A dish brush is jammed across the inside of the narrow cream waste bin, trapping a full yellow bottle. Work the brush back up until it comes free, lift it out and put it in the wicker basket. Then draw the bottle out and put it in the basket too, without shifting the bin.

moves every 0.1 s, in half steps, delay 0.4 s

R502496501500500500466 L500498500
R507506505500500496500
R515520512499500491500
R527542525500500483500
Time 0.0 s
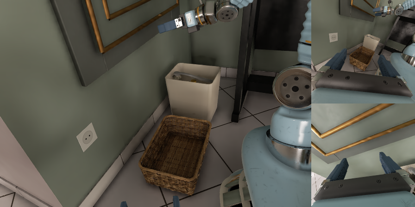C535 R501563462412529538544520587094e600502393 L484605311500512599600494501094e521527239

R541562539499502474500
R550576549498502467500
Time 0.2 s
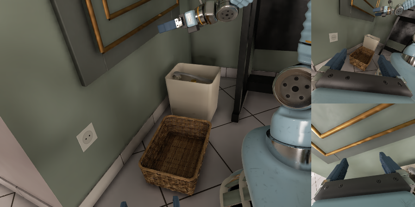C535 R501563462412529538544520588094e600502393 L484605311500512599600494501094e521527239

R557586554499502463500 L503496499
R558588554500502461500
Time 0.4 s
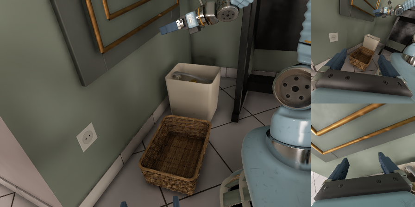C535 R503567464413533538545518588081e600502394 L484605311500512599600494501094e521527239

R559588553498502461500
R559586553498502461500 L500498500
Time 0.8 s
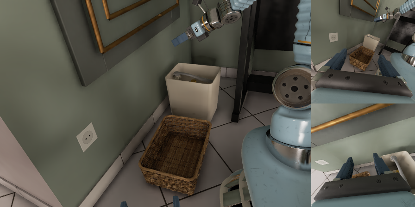C535 R513584474424553538549507587060e596503400 L484605311500513599600494501094e521527239

R561586553500500461500
R561584553498500461500
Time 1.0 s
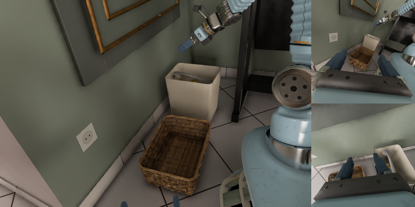C535 R521596481435566538550499587060e590505406 L484605311500513599600494501094e521527239

R561584553500502461500
R556576549501502464500
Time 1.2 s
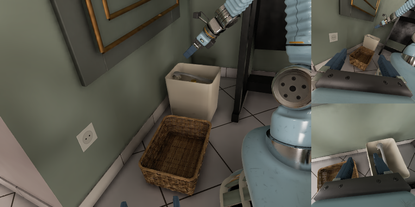C535 R527606487446575538550492586060e586508412 L484605311500513599600494501094e521527239

R550566543499502470500
R537548531498502476500
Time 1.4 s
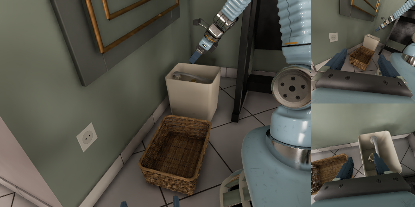C535 R534615493457582537548486587060e581511418 L484605311500513599600494501094e521527239

R526532521500500483500
R515514510
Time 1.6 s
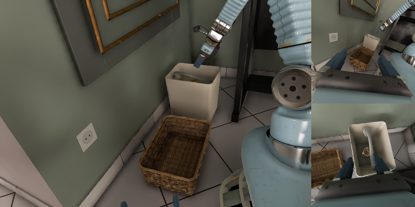C535 R539622497466586537547481586060e579513421 L484605311500513599600494501094e521527239

R507504503501500496500
hold
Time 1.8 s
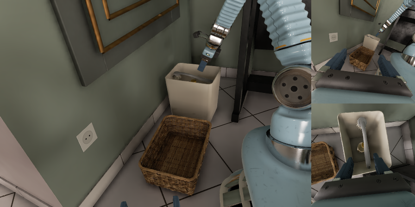C535 R544629502475590537545477586060e573517425 L484605311500513599600494501094e521527239

hold
R500496500
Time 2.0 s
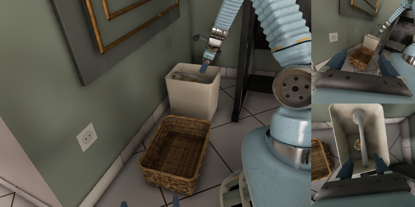C535 R546632504480591537544475586060e569521428 L484605311500513599600494501094e521527239

hold
hold
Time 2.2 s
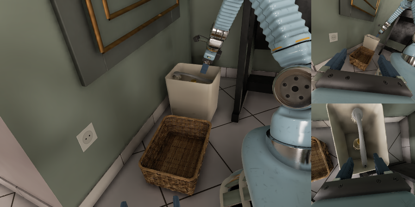C535 R546632504481591537543474586060e569521428 L484605311500513599600494501094e521527239

R500492500
hold
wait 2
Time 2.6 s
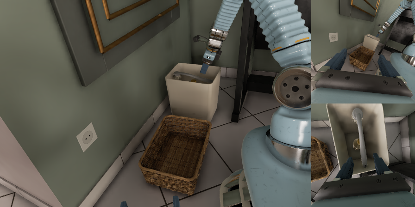C535 R546632504481591537544474586060e568521428 L484605311500513599600494501094e521527239

R499512504
R496530511
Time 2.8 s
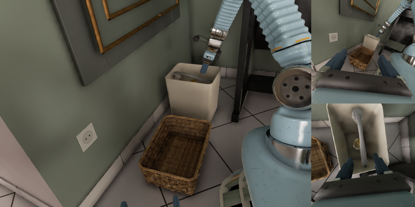C535 R546632504481591537544474586060e568520428 L484605311500513599600494501094e521527239

R493552519500502500500
R491564524
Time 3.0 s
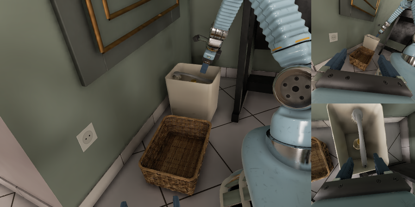C535 R546632504481591537544474586060e568520428 L484605311500513599600494501094e521527239

R488566525
R489558524
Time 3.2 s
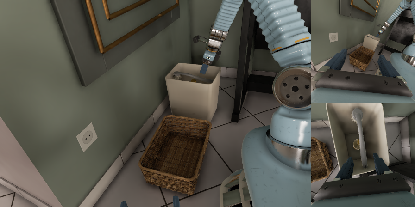C535 R546634505481591537544474586060e568521429 L484605311500513599600494501094e521527239

R491544518
R495526513
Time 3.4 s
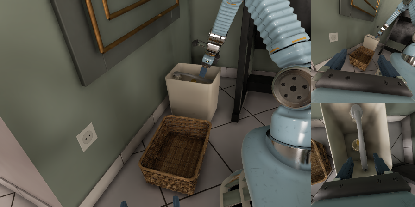C535 R545640507481591537544474586060e567525432 L484605311500513599600494501094e521527239

R498510506
hold
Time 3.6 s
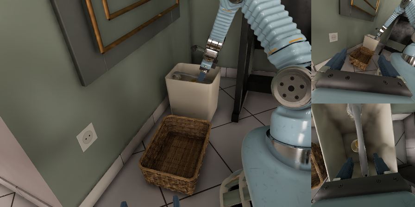C535 R543649510481591537544474586060e565533439 L484605311500513599600494501094e521527239

hold
R501494498499500502460
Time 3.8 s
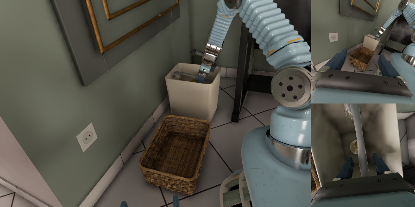C535 R543652512481591537544474586060e565535441 L484605311500513599600494501094e521527239

R500496500499500502460
R500496500500500500460
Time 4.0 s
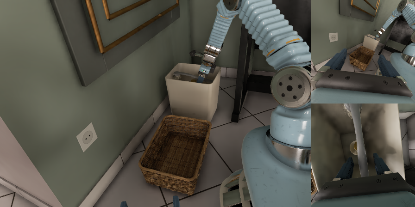C535 R542654512481591537544474586060e565537442 L484605311500513599600494501094e521527239

R500496500500500500463
hold
